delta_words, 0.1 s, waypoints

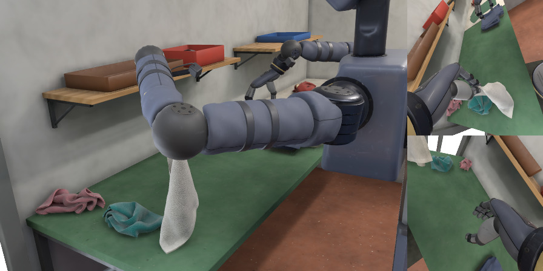R 194 363 1374, 0 100 0, -100 0 5, 52, tips 15 13 125, 21 81 126, 4 80 125, -12 81 122, -27 83 110. L -96 311 999, 0 100 0, -18 0 -98, 0, tips 15 -42 124, 22 -52 126, 8 -52 126, -13 -47 122, -28 -49 109. Base. Camera 647, -2 32 95, 100 5 0

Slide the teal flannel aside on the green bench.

R right 0 tipaway 0 close 1t500500500i500499500m500500500r500500500l500500500 L right 68 up 81 away 60 ccw 19t507457472i496529485m497514492r500499500l500498500 B500500499
